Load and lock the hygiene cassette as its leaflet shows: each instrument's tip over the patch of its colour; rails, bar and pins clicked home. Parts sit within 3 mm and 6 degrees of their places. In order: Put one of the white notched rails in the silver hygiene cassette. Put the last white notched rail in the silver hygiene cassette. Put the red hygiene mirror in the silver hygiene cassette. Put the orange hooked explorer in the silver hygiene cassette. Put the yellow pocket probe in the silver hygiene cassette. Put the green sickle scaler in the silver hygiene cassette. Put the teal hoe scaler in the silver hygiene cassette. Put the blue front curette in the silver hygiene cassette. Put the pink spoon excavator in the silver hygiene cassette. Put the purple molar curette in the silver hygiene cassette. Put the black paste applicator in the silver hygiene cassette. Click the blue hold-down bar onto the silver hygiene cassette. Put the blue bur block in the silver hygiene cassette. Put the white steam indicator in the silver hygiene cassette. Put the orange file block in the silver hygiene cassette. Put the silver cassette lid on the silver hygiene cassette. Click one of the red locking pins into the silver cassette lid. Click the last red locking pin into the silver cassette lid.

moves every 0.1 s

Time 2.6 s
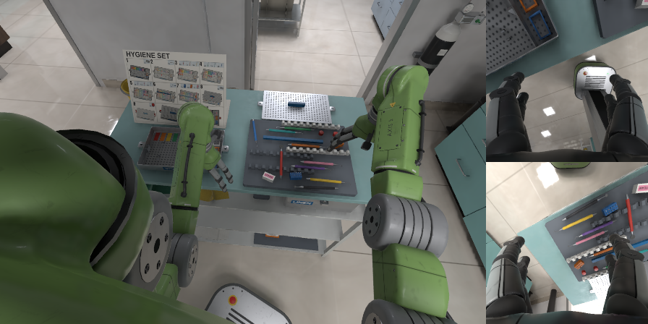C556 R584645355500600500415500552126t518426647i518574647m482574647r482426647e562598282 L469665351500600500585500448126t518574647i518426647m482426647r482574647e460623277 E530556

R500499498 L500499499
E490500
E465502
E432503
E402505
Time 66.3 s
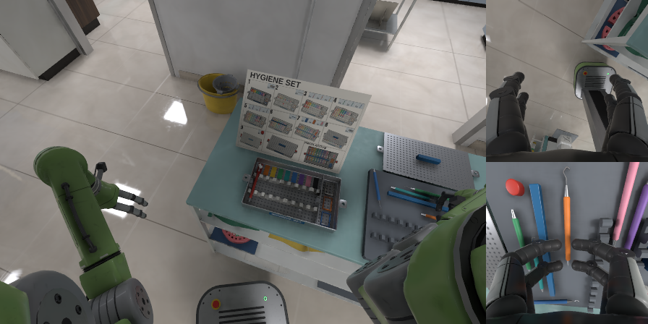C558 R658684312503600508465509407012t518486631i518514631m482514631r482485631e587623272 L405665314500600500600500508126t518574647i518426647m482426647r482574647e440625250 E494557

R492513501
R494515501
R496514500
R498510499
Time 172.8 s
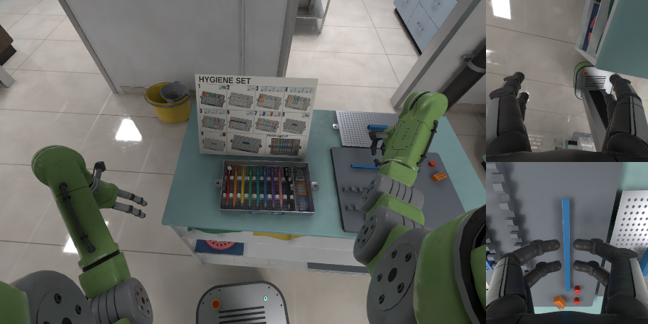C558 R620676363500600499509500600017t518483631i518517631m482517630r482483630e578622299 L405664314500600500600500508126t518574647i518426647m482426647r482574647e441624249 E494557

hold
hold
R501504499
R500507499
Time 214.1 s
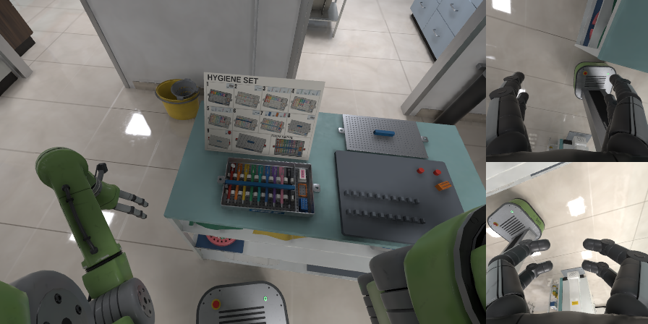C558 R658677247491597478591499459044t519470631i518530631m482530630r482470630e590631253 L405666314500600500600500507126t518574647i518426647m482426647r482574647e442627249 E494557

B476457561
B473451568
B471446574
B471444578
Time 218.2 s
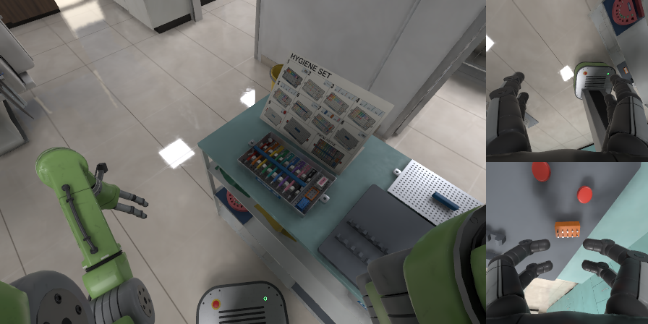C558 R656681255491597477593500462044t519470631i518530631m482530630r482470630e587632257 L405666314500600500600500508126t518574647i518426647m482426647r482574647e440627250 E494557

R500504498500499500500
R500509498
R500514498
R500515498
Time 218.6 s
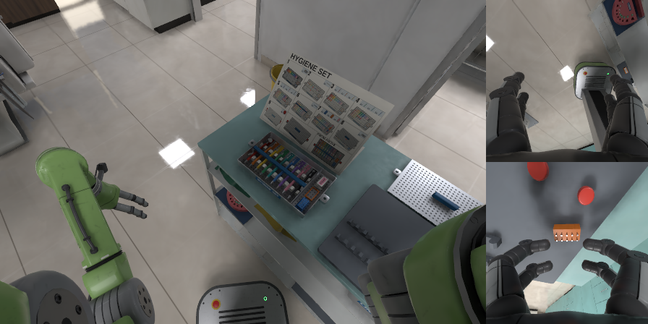C558 R656685255491597477593500463044t519470631i518530631m482530630r482470630e587633257 L405666314500600500600500508126t518574647i518426647m482426647r482574647e440627250 E494557

R499513499
R499509500501500499500
R499504500
R499501499
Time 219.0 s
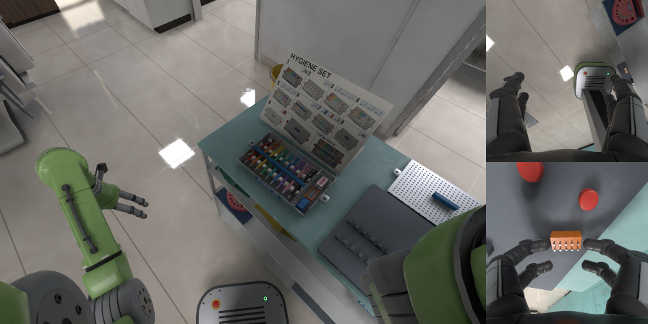C558 R656689255491597478593500463044t519470631i518530631m482530630r482470630e586634256 L405666314500600500600500508126t518574647i518426647m482426647r482574647e439627250 E494557

hold
Rt500504500i500497500m500497500r500503500
Rt500506500i500495500m500495500r500505500
R499499499i500495500
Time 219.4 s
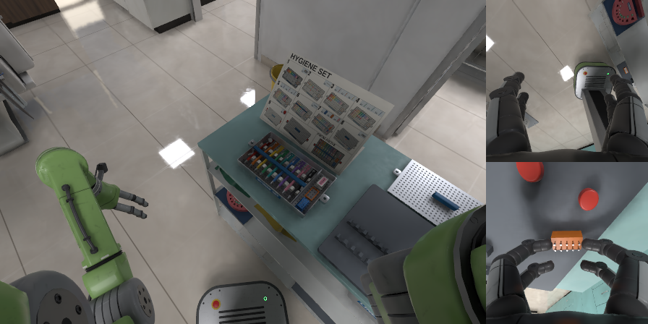C558 R656689255491597478593500463039t519473631i518528631m482528630r482472630e586634256 L405666314500600500600500508126t518574647i518426647m482426647r482574647e440627250 E494557

Rt500499500i500499500m500495500r500505500
Ri500500499m500495500r500505500
Rt500502499i500494498m500496499r500504499
Rt500506497i500490496m500493497r500507497
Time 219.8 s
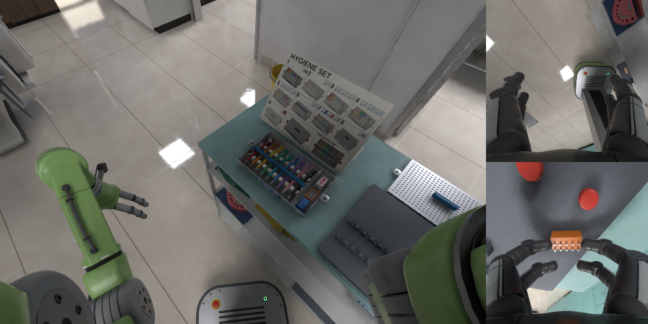C558 R656689255491597478593500463039t519472631i518527630m482522630r482478630e586634256 L405666314500600500600500508126t518574647i518426647m482426647r482574647e440627250 E494557

Rt500508496i500486494m500491495r500510495
Rt500506497i500490496m500495497r500505497
Rt500508498i500488497m500496499r500504499
Ri500488496r500502500
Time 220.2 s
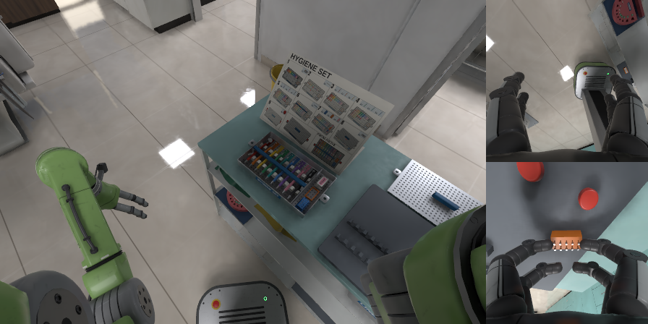C558 R656689255491597478593500463035t519474630i518525630m482515626r482485626e586634256 L405666314500600500600500508126t518574647i518426647m482426647r482574647e440627250 E494557

Rt500509497i500487496m500497500r500503500
Rr500501500
R499499499t499506498i500491497m500503502r500497502
R499493499t499504499i500493498m500505503r500494503
R499485500i500494498m500506502r500494502
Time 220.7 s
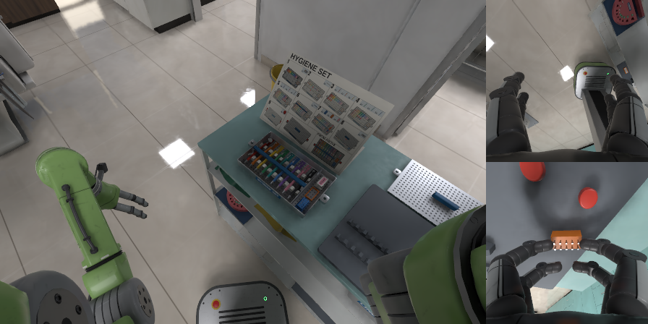C558 R656687255491597478593500463035t518474631i518525631m482516629r482483629e586634256 L405666314500600500600500508126t518574647i518426647m482426647r482574647e439627250 E494557

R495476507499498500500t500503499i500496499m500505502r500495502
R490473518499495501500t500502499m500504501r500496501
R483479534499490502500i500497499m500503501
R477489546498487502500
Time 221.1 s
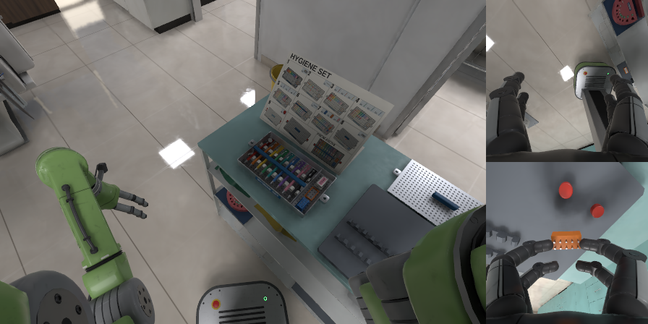C558 R652678265493597476596500473035t518474631i518525631m482521630r482479630e584633260 L405666315500600500600500508126t518574647i518426647m482426647r482574647e440627251 E494557

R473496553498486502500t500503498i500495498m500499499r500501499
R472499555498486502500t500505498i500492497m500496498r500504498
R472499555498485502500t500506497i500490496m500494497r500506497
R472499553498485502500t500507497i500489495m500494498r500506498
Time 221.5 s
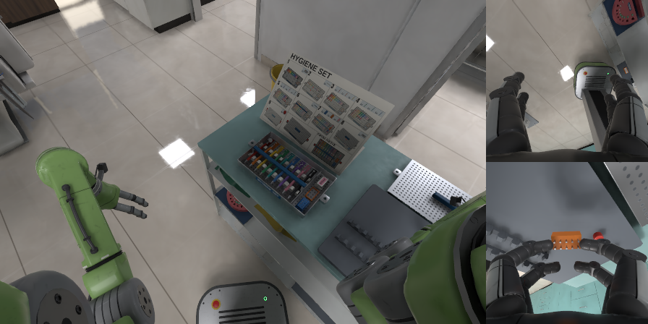C558 R641678288497596471600502494034t518475631i518524631m482517628r482483627e578633268 L405666314500600500600500508126t518574647i518426647m482426647r482574647e440627250 E494557

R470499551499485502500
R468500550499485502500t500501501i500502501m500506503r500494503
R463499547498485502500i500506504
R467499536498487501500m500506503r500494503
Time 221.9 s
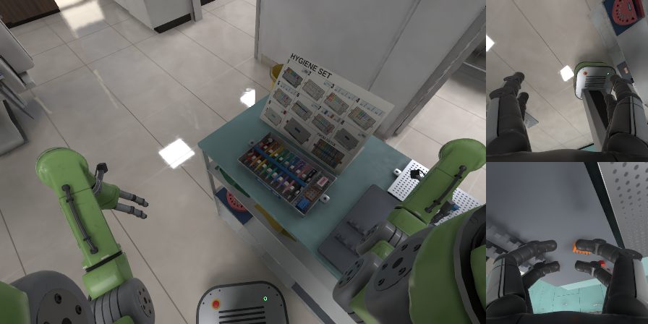C558 R627678309501595467599504516026t518479630i518521630m482520630r482480630e573631276 L405666314500600500600500508126t518574647i518426647m482426647r482574647e440627250 E494557

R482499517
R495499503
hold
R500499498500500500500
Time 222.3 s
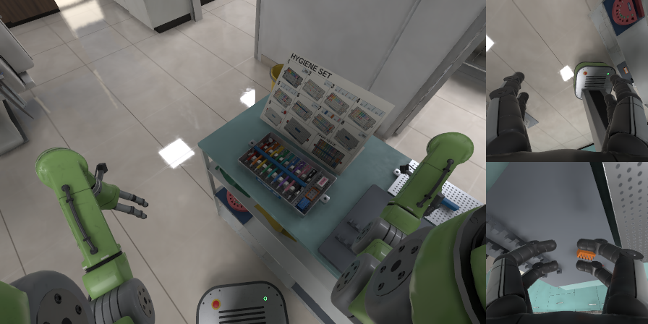C558 R625678312502594467598505519027t518478630i518522631m482521631r482479630e571631278 L405666314500600500600500508126t518574647i518426647m482426647r482574647e440627250 E494557

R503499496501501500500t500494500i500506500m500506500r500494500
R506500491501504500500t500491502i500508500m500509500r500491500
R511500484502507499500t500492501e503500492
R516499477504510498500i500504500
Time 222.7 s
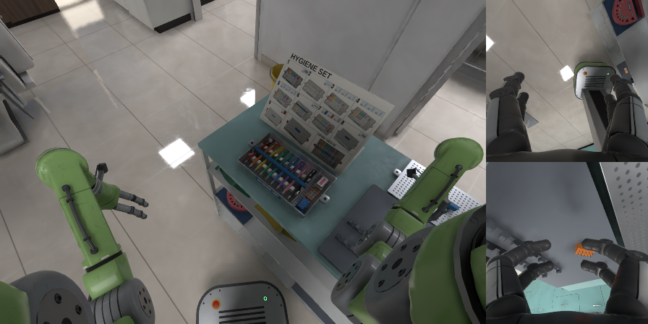C558 R628678307501595469599503512043t518470631i518529631m482529631r482471631e572631276 L405666314500600500600500508126t518574647i518426647m482426647r482574647e440628250 E494557

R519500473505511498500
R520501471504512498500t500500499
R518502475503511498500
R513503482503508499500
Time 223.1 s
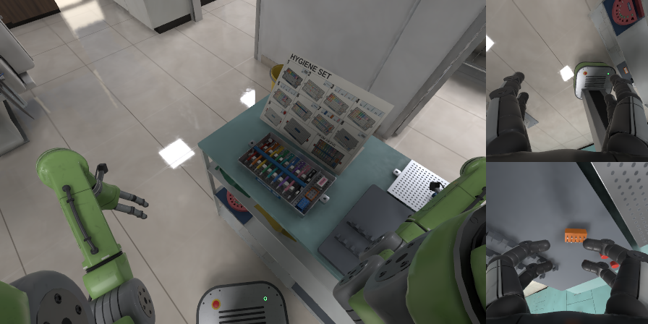C558 R636679297498597475600501496044t518470630i518530631m482530631r482470631e574634271 L405666314500600500600500508126t518574647i518426647m482426647r482574647e440628250 E494557

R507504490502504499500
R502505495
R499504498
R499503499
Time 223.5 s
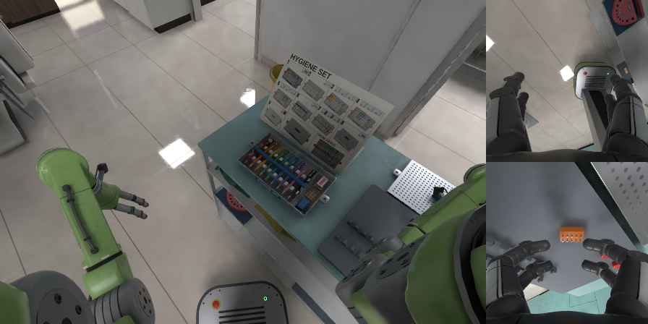C558 R637682295498597476600500494044t518470630i518530631m482530631r482470631e574635269 L405666314500600500600500508126t518574647i518426647m482426647r482574647e440628250 E494557

R499501499
Re500494500
R499500499
hold
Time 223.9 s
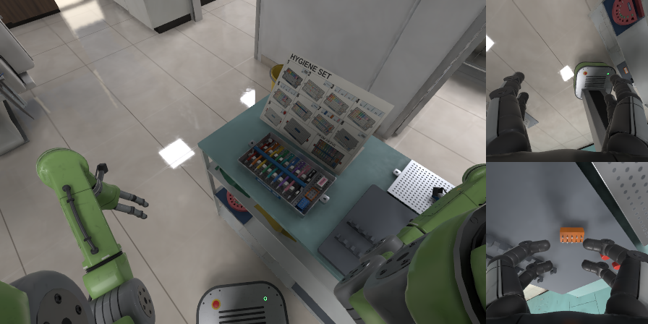C558 R637682295498597476600500494044t518470630i518530631m482530631r482470631e574635269 L405666314500600500600500508126t518574647i518426647m482426647r482574647e440628250 E494557

hold
R501501496500501500500
R503505492500502500500
R504510491500503500500e502508497
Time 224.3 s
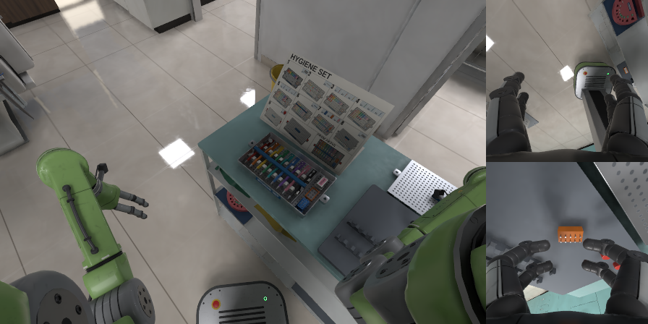C558 R638684294498597476600500492044t518470630i518530631m482530631r482470631e575635269 L405666314500600500600500508126t518574647i518426647m482426647r482574647e440628250 E494557

R504514492
R502515494500501500500
R501511497
R499507499
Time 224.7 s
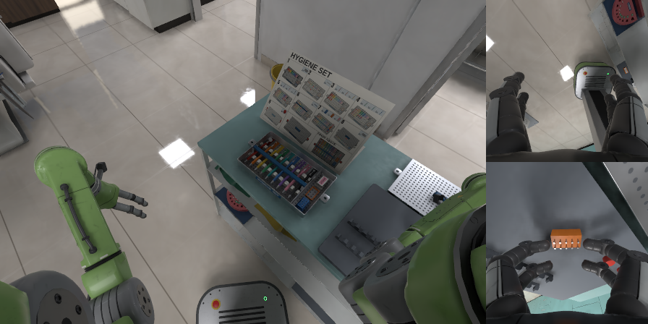C558 R639688292497597476600501490044t518470630i518530631m482530631r482470631e575636268 L405665314500600500600500508126t518574647i518426647m482426647r482574647e440627250 E494557

hold
hold
Rt500502500i500499500m500499500r500501500
Rt500506500i500495500m500495500r500505500
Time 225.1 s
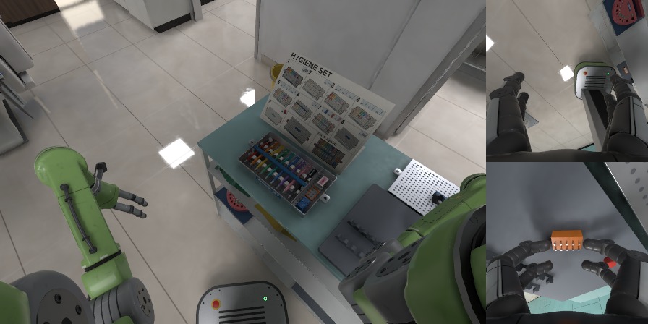C558 R639688292497597476600500491043t518471630i518529631m482530631r482470631e575637268 L405665314500600500600500508126t518574647i518426647m482426647r482574647e440627250 E494557

hold
Ri500495500m500495500r500505500
Rt500498500i500500499m500495500r500505500
Rt500500499i500496498m500497499r500503499
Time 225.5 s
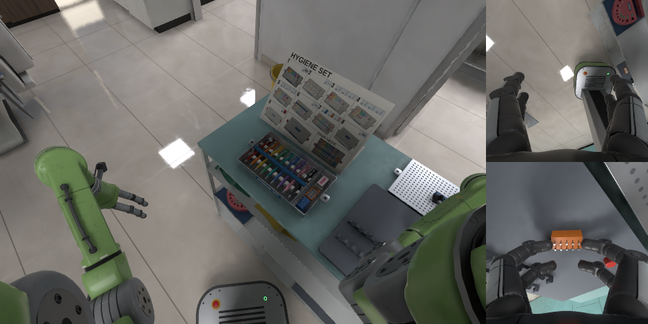C558 R639688292497597476600500491038t518473631i518527631m482524631r482476631e575637268 L405665314500600500600500508126t518574647i518426647m482426647r482574647e440627250 E494557

Rt500502498i500493497m500496498r500504498
Rt500505499i500493498m500496498r500504498
hold
hold
Rt500505499i500493499m500498500r500502500
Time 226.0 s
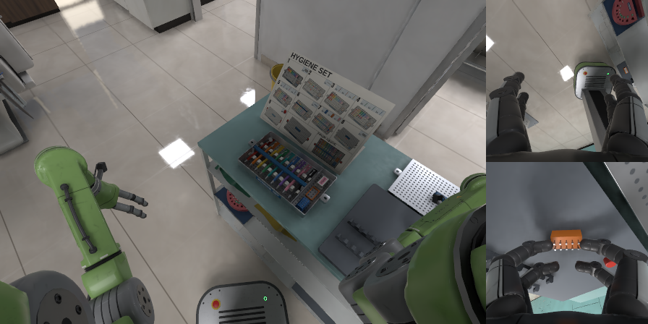C558 R639688292497597476600500491036t518474630i518525630m482519629r482480629e575637268 L405665314500600500600500508126t518574647i518426647m482426647r482574647e440627250 E494557

Ri500492498m500497499r500503499
R500495498t500507498i500490497m500496499r500504499
R500488499
R496478505500499500500t501510497i500487496m500495499r500505499
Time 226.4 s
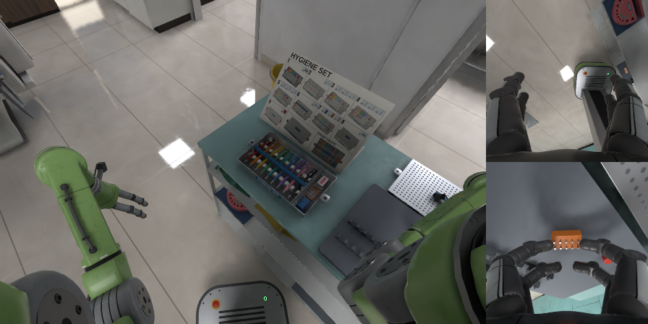C558 R639686292497597476600500491035t518474631i518525631m482516628r482484628e575636268 L405665314500600500600500508126t518574647i518426647m482426647r482574647e440627250 E494557

R490472513499496500500t501510496
R482477526498492501500t500507497i500489497m500499501r500500501
R473486539497488502500t500506497i500490497m500502502r500497502
R467494547497485502500t500505498i500492497m500504502r500496502
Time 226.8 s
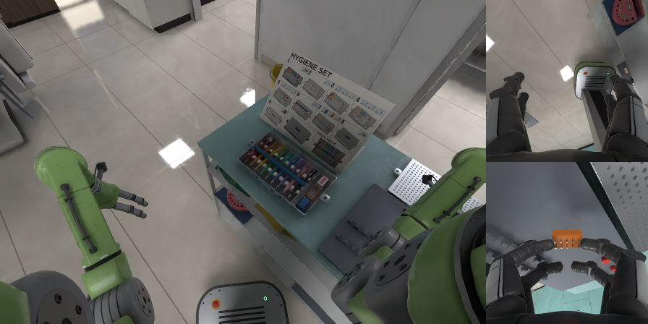C558 R631677306500596473600502504035t519475632i518526632m482514629r482485629e573632273 L405665314500600500600500508126t518574647i518426647m482426647r482574647e440627251 E494557

R466498549497485502500t500504498i500493497m500504501r500496501
R463499547497484502500m500504501r500497501
R458499542497484502500t500503498i500494498m500503501r500497501
R452499536497483501500
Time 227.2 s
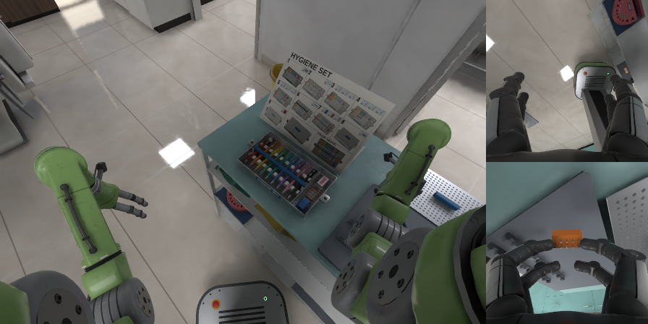C558 R615677325505595468596505527035t519475631i518526632m482518630r482481630e568629282 L405665314500600500600500508126t518574647i518426647m482426647r482574647e440627250 E494557

R447499529497483501500i500495498m500502500
R444499522497483501500t500503499r500499500
R442499516497484501500m500501500
R440499511497484501500
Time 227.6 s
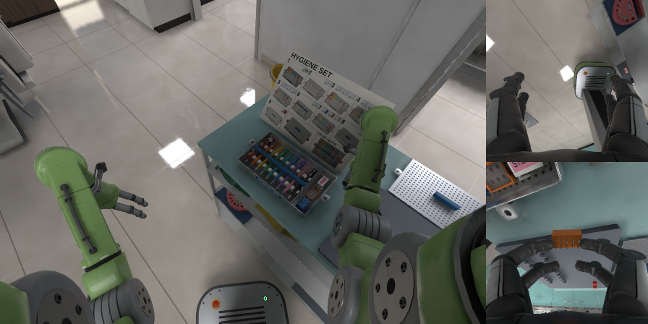C558 R592677335512593465586507550035t519475631i518526632m482520630r482480630e558627285 L405665314500600500600500508126t518574647i518426647m482426647r482574647e440627250 E494557

R440499506497485501500i500494498m500499500
R444499503497486500500t500504498i500493497r500501499
R450500502497488500500m500498499
R461500501498490501500r500502500
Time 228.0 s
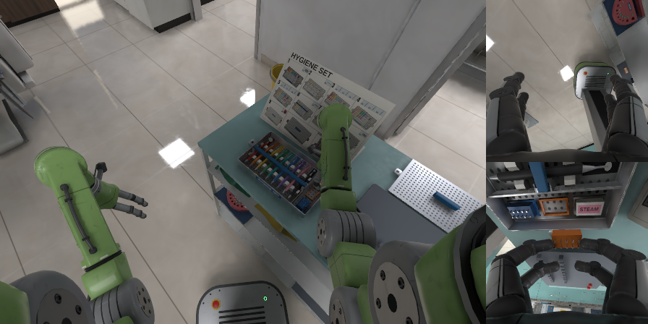C558 R569677337520591465575509566035t519475631i518525632m482519629r482481629e548623283 L405665314500600500600500508126t518574647i518426647m482426647r482574647e440627250 E494557

R472500500498493501500t500505498
R484502500i501493497
R494504500500499500500i501493497
R499505499t500504498i501493497r500499500
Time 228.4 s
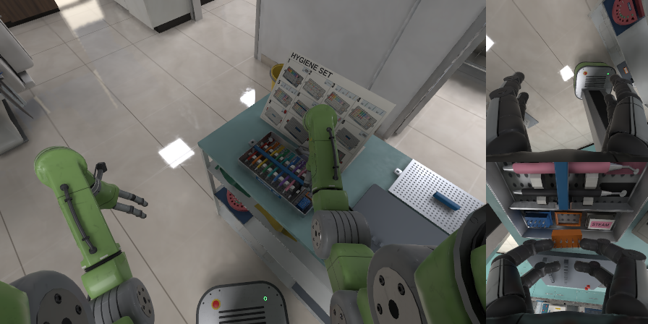C558 R564678337522591464571510569035t519475631i518525632m482518629r482482630e545623283 L405665314500600500600500508126t518574647i518426647m482426647r482574647e440627250 E494557

R501503499500500501500i501494498m500501501
R501501499i501494498r500498500
Rt500503499i501495498
Ri501495498
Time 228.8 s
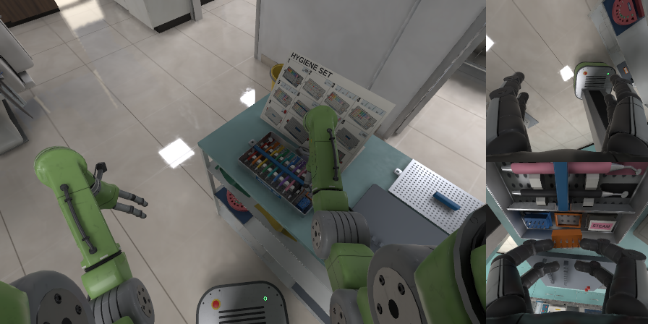C558 R564679337521591464571511569035t519475631i518526632m482519630r482480630e545624283 L405665314500600500600500508126t518574647i518426647m482426647r482574647e440627250 E494557

Ri501494498m500501500
Ri501494498
Rt500504498i501494497r500501500
Ri501494497m500499500
R501500499i501493497
Ri501493497
Ri501493497
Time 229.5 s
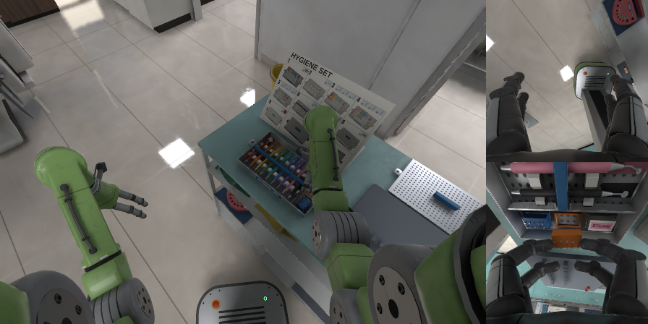C558 R564679337521591464571511569035t519474631i518525632m482519630r482481630e545624283 L405665314500600500600500508126t518574647i518426647m482426647r482574647e440627250 E494557

Ri501493498r500501500
Ri501493498
R500500498i501494498
R500504497502500501500i501494498r500499500
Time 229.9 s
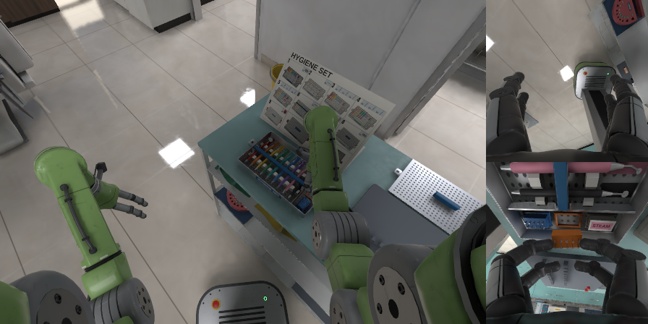C558 R564679337521591465571511569035t519475631i518525632m482518630r482482630e545624282 L405665314500600500600500508126t518574647i518426647m482426647r482574647e440627250 E494557

R500508496504499502500i501494498m500501500
R500512496504499502500t500503499i501494498e501510491
R500514497503500502500i501494498
R500514498i501494498
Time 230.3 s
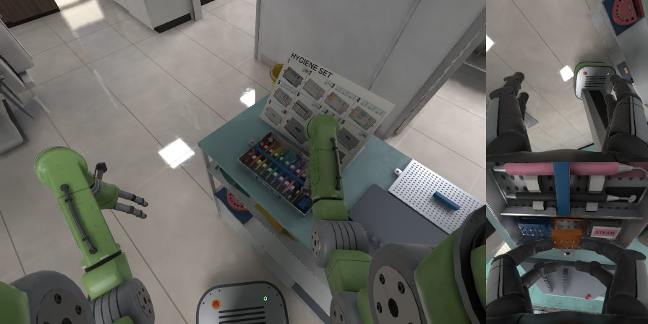C558 R564685336518593469571509570035t519475631i518525632m482519630r482481630e546628279 L405665314500600500600500508126t518574647i518426647m482426647r482574647e440627250 E494557

R500513499i501494498
R500509499i501494497
R500506499i501494497
Rt500504498i501494497
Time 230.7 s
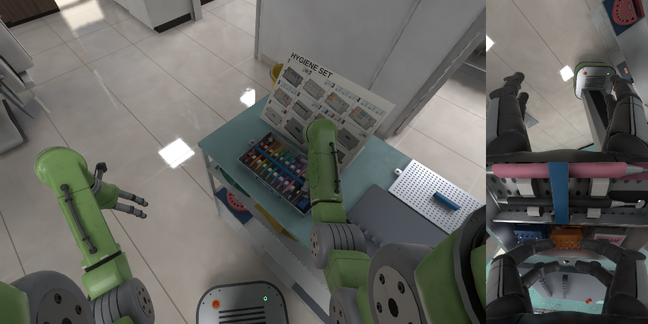C558 R564689336518593469571509570035t519474632i518525632m482519630r482481630e546631278 L405665314500600500600500508126t518574647i518426647m482426647r482574647e440627250 E494557

R500500499i501494498m500499500r500501500
R500499500i501494498
R500500501i502493498
Ri502493498
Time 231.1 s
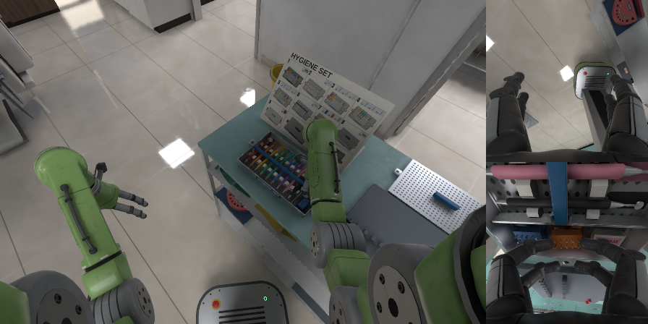C558 R564689337518593469571509570035t519474631i518525632m482519630r482481630e546631279 L405665314500600500600500508126t518574647i518426647m482426647r482574647e440627250 E494557

R500500501i502494498
Ri501494497r500499500
R500501499t500502499i501496498
Rt500501500i500499500r500499500
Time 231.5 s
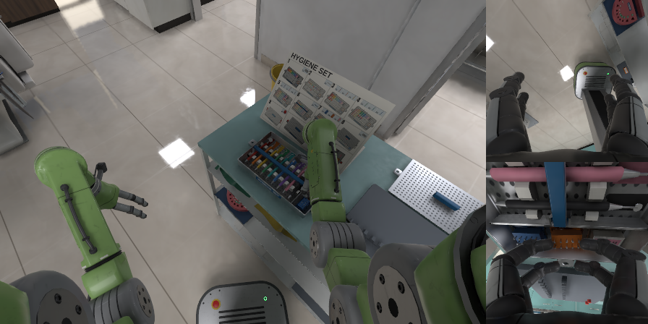C558 R564689337518593469571509570035t519474631i518525632m482518630r482481630e546631279 L405665314500600500600500508126t518574647i518426647m482426647r482574647e440627250 E494557

Rt500499500i500501500m500501500
Rt500498500i500502500m500502500r500499500
Rt500497500i500503500m500503500r500498500
Rt500495499i500506499m500509500r500491500
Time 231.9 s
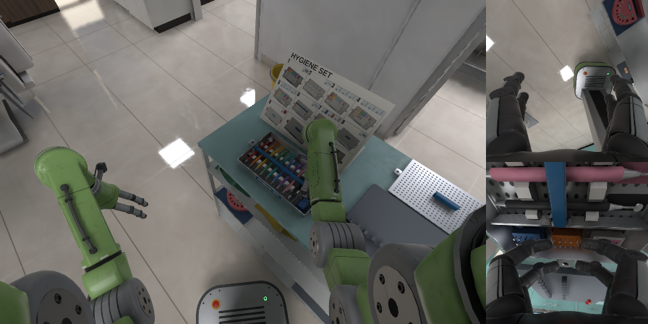C558 R564689337518593469571509570038t519473631i518527632m482520630r482480630e546632279 L405665314500600500600500508126t518574647i518426647m482426647r482574647e440627250 E494557

Rt500497500i500504499m500509501r500491501
Rt500499500i500502499
hold
Rm500502500r500498500
Rm500502500
Rm500502500
